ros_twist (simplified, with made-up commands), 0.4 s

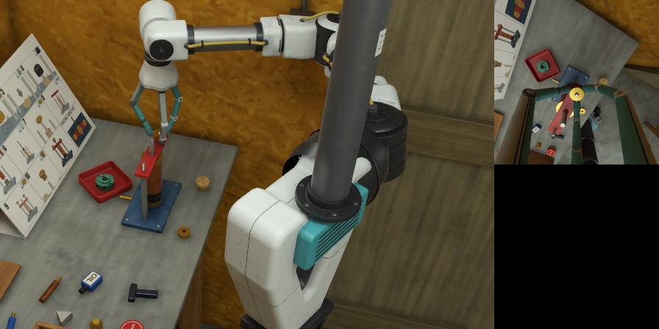R 586 -287 999, 0 0 -100, -89 -45 0, 27, tips 0 -19 200, 17 10 200, -17 10 200. Base. Camera -365 636 2078, 45 -60 -66, -76 -65 8

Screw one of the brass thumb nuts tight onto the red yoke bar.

twist: {linear: {x: 0.000, y: 0.000, z: 0.000}, angular: {x: 0.01, y: 0.00, z: -1.68}}
gripper: {position: 0.008}
thumb: {thumb_x: 0.000, thumb_y: 0.049, thumb_z: -0.022}
index: {index_x: -0.064, index_y: -0.036, index_z: -0.031}
middle: {middle_x: 0.061, middle_y: -0.037, middle_z: -0.032}
cmd_vel: {linear: {x: 0.000, y: 0.000}, angular: {z: 0.000}}
